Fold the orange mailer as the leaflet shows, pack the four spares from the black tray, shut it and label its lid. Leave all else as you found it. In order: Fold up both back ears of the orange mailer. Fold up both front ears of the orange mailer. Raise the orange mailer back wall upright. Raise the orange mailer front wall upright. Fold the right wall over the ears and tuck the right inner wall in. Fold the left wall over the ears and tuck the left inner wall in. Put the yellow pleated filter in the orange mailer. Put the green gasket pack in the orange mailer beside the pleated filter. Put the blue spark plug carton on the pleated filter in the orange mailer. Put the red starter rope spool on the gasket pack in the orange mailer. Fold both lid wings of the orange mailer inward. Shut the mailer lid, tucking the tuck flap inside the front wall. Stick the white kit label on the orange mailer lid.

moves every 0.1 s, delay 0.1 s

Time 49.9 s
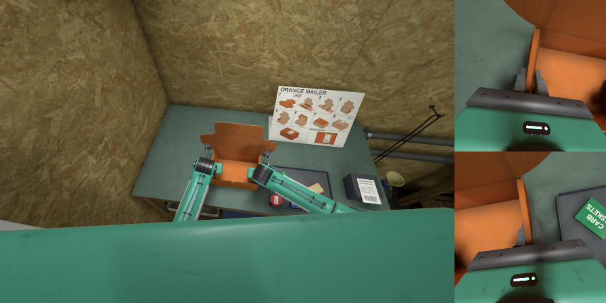C557 R539708352507588547599500486009e605641268 L483705358507588547599500485018e452654244 E497558

L494506501500499506490
L496504501499499498490
L496504501498499498490
L497504501499499501492
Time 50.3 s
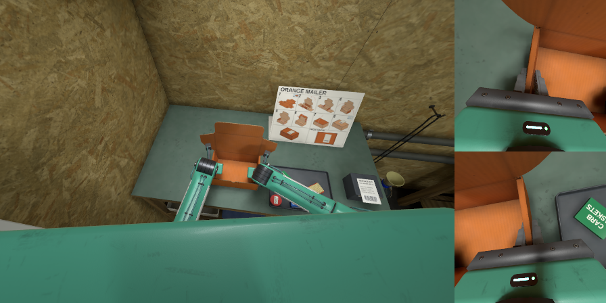C557 R539708352507588547599500486009e605641269 L483705358505588548599502485016e452654244 E497558

L497504501500499502493
L497504501500499502493
hold
hold
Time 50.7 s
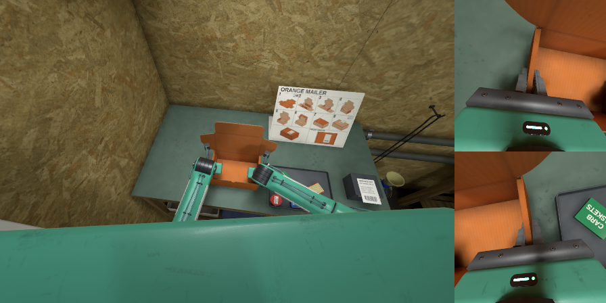C557 R539708352507588547599500486009e606641268 L483705358506588547599501485014e452654244 E497558

hold
hold
L497506501500499507500
L496507501501499511500
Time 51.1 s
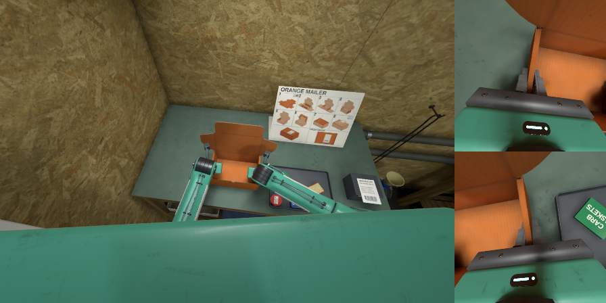C557 R539708352507588547599500486009e606641268 L483705358506588547599501485013e452654244 E497558

L497506501500499505500
L499504500499499497493
L500504500499499497494
L500503500499499500495
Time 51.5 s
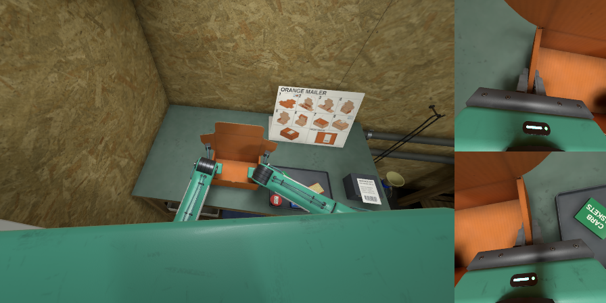C557 R540708352507588547599500486009e606641268 L482705358504588547599503485010e453654244 E497558

L500503500500499501495
L500503500500499501495
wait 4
L499505500
L498508500
L498511500
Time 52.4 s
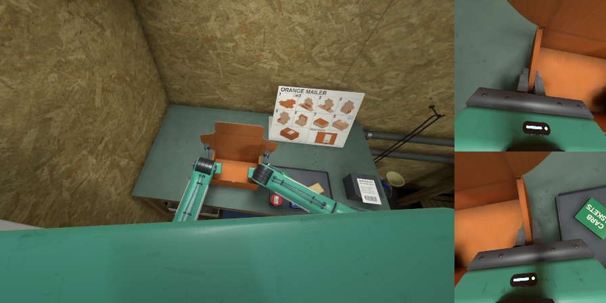C557 R539708352507588547599500486009e606641268 L482705358506588547599502485009e452654244 E497558

L498515500
L498517500
L498518500
hold
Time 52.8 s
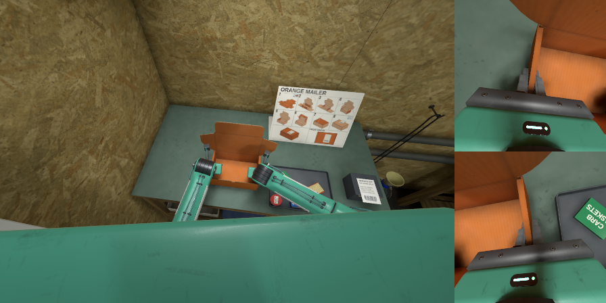C557 R539708352507588547599500486009e606641269 L482707358506588548599501485010e452654244 E497558

hold
hold
R497504498 L498506499
R497501498499500500525 L498501499499499501525
L498500499
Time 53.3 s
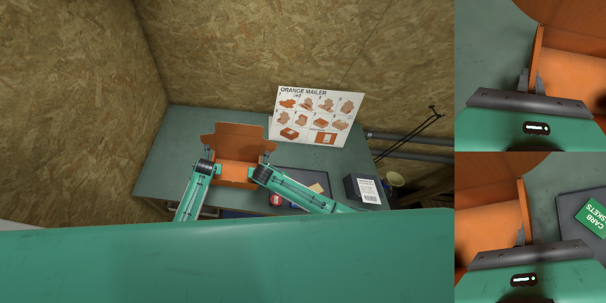C557 R539708352507588547599500486009e606641268 L482707358506588548599502485009e452654244 E497558

R498500499
hold
R499496498 L499496498
R499486499 L499485500
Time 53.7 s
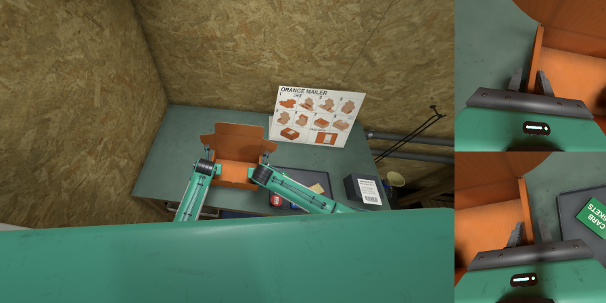C558 R539708351507588547599500486034e606641267 L482707357505588547599502486034e453653242 E497558

R500472501 L500472502
R501458502e510492509 L500459502499501499500
R504452501499502501506e513490510 L497452502
R520460494497508503500e518490501 L482459500500504500500
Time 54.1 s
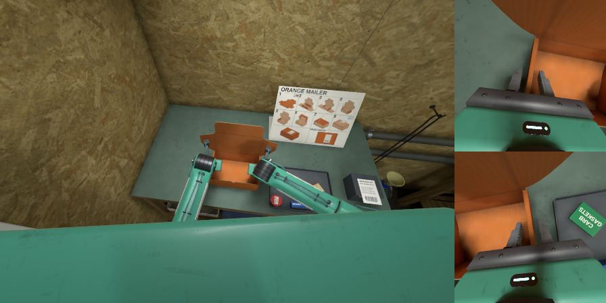C558 R539697351507588547599500486034e608639269 L482696358505588547599502486034e453653243 E497558

R538476487494515504510e524489489 L465473498501508503497
R551490481492521506500e528487480 L452486495501511505500
R557500478491524507508 L447493494501512506500
R559505477490524507500 L452498495501511506500
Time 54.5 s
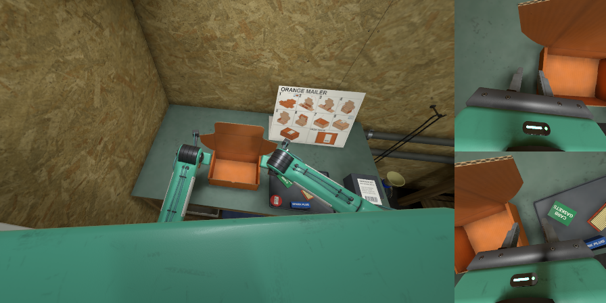C558 R554685347509592538594504466049e619634265 L469683357507588546597506475031e443654244 E497558

R561505477490524507508 L462498496501509505500
R560505478490524507500 L479499498
R559506477490524507504e526478477
R553512479491523506500e520482480 L500500499
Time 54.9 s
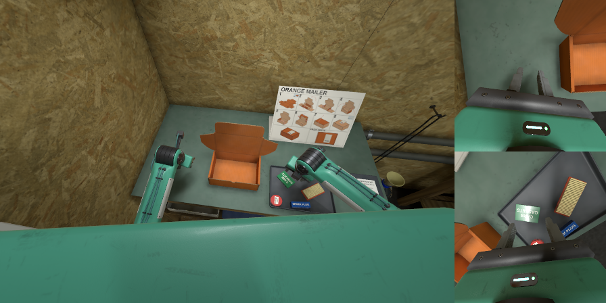C558 R580687337509598520575507434065e632626252 L454682356507588547592512463031e429654242 E497558

R545519482491522506500e511490484
R532524486492519505500e502499489
R520525491494514504500e496504494
R511520494496510502500
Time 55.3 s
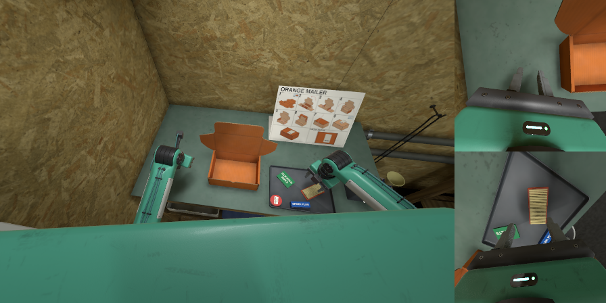C558 R600694330503600505549503413069e637621245 L453682356507588547592512464031e428654242 E497558

R507513496498506501500
R503507497499503501500
R501503497
R500500498500501500500
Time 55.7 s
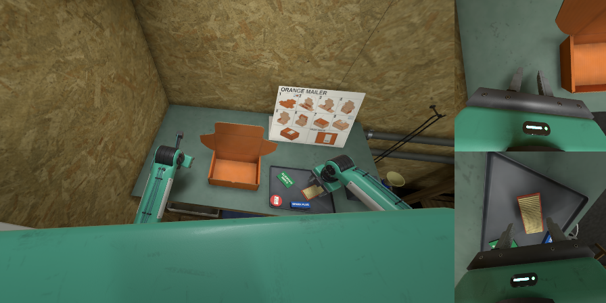C558 R604702328500600500539500408069e635623243 L453682356507588547592512464031e429654242 E497558

hold
hold
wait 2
L498499499
R498498499 L498500499
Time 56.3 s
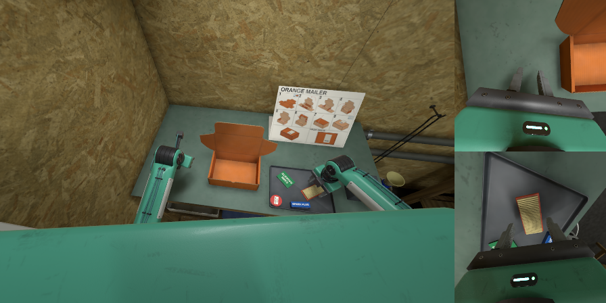C558 R604702328500600500539500408069e635623243 L454682356507588547592512464031e429654242 E497558

hold
R499499499
hold
hold
R500506498
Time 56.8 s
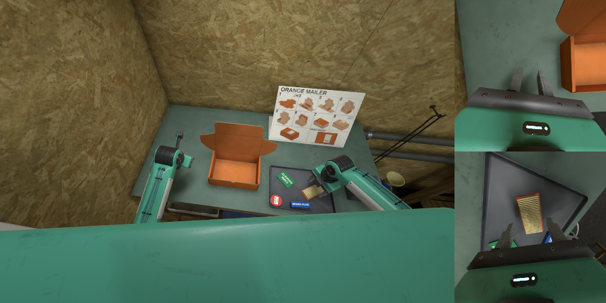C558 R604702328500600500539500408069e635623243 L453683356507588547592512464031e429654242 E497558

R501514498500499500500
R500517499
R500516499 L499499499
R499512499
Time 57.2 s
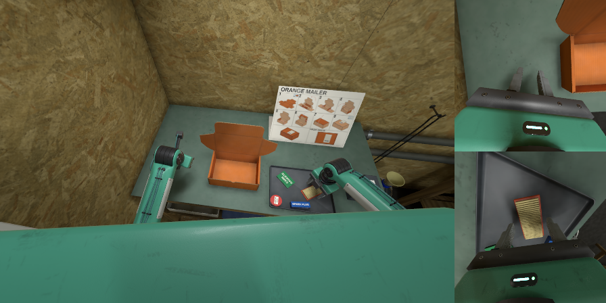C558 R604708328500600500539500408069e634624243 L453683356507588547592512464031e429654242 E497558

R499507499500500499495
hold
R499501499501500500495
hold
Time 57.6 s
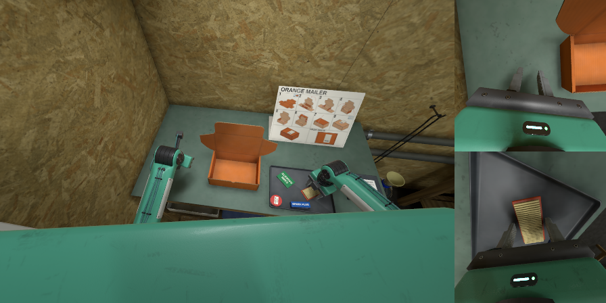C558 R604711327500600500539500408059e632626244 L453682356507588547592512464031e429654242 E497558

R500500499500500500495
hold
R499499499500500500495
hold
hold
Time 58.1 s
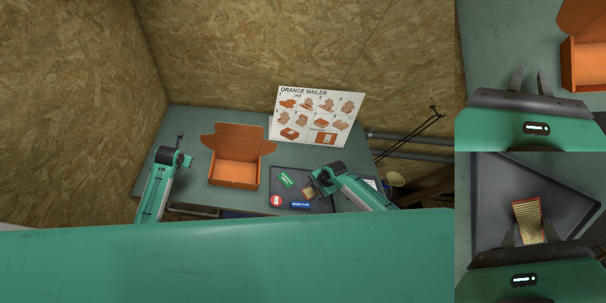C558 R604711327500600500540500408054e632626243 L453682356507588547592512464031e429654242 E497558

R499488499
R498475500500499500500
R494460501500495500500
R486451502500490500500
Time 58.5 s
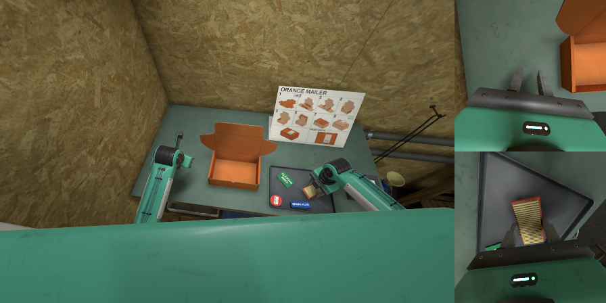C558 R604704328500600500541500409053e634624243 L453682356507588547592512464031e429654242 E497558

R473454506500486500500
R462465509500485500500
R453480511499485500500
R448493512499486500500
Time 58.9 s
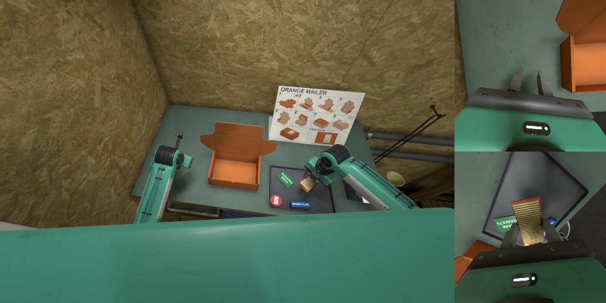C558 R591687331500600500559500419053e636621248 L453682356507588547592512464031e428654242 E497558

R446499513500487500500
R446500513501487500500e472519530
R446499512501487501500
R447499512500487501500
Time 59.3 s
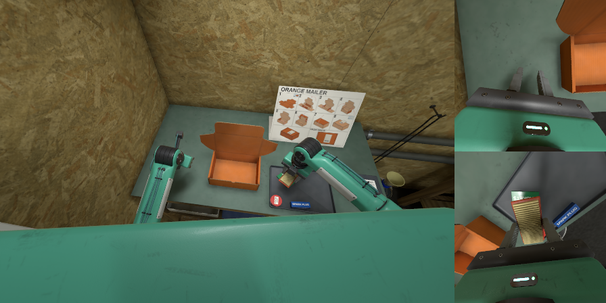C558 R568687337500600500574500433053e625630260 L453682356507588547592512464031e429654242 E497558

R448500512500487500500
R447500512500487500500
R447499512500488500500
R447499512500488500500
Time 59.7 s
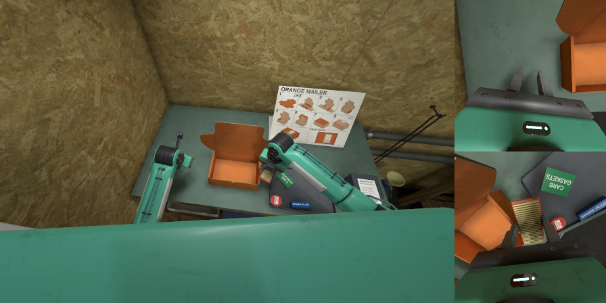C558 R546687343500600500586500448053e611636273 L453682356507588547592512464031e429654242 E497558

R447499512500487501500
R448500512501487501500e462501529
R448500513501487500500
R449499512500487500500
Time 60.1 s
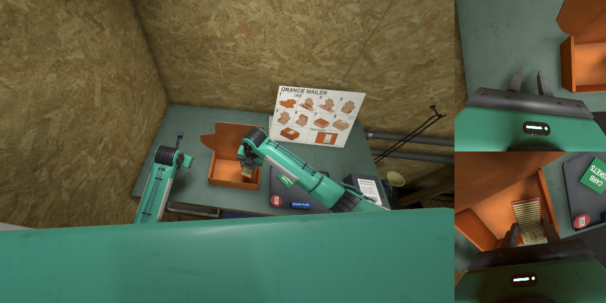C558 R523687349500600500594500466053e594639285 L453682356507588547592512464031e429654242 E497558

R452499511500488501500
R459499509501490501500
R471499506501493500500
R482499503500496500500
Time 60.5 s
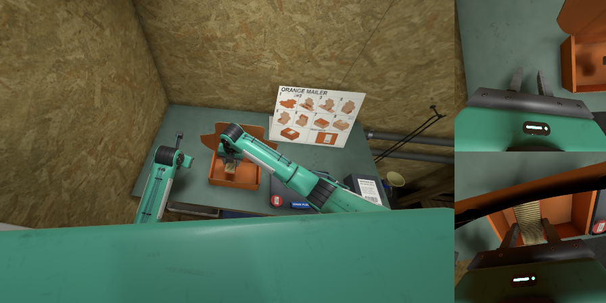C558 R504687353500600500598500482053e578638295 L454682356507588547592512464031e429654242 E497558

R491499502500498501500
R495499501500498501500
R499499499500499500500
hold
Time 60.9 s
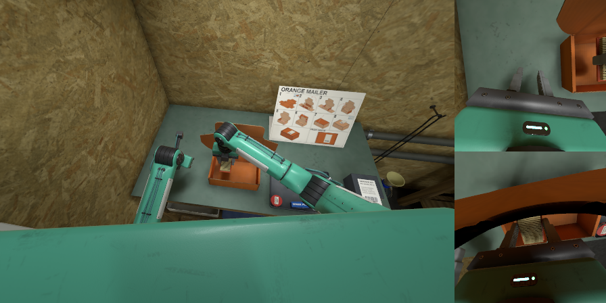C558 R499687355500600500599500486053e573637297 L454682356507588547592512464031e429654242 E497558

hold
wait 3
R502499499
hold
hold
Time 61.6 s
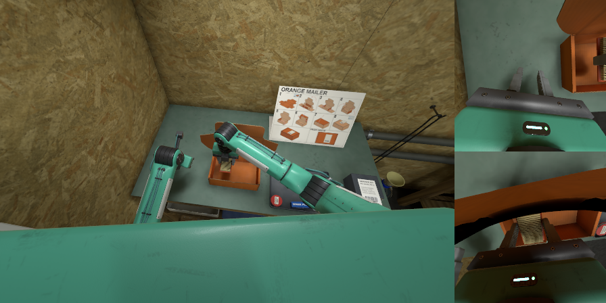C558 R500687354500600500599500486053e573637297 L454682356507588547592512464031e429654242 E497558

hold
R500510499
R500523499
R500533498
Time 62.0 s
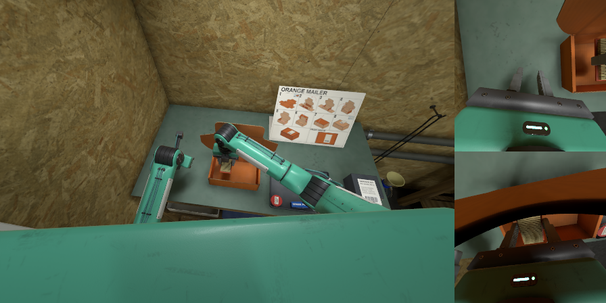C558 R500691354500600500599500486053e573637297 L454682356507588547592512464031e429654242 E497558

R500537499e494503497
R500537499
R500532499
R500522498
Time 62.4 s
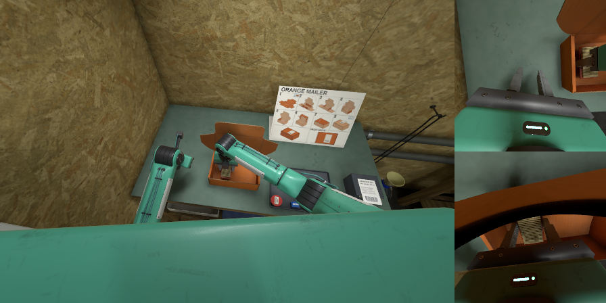C558 R500707355500600499599500486053e571639295 L454682356507588547592512464031e429654242 E497558

R501511499501500500515
R500503499
R500500499
hold
